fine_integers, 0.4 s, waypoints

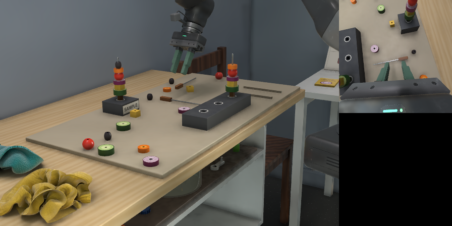R 658 130 113, -9 49 -87, 98 18 -1, 34. Base. Camera -525 1080 461, 75 -58 -31, -62 -79 -3
65808,12975,11297,-17350,-20682,-4570,3358,0,0,0

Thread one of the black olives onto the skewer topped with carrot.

72651,19986,7203,-17378,-20678,-4669,3358,-6,18,1
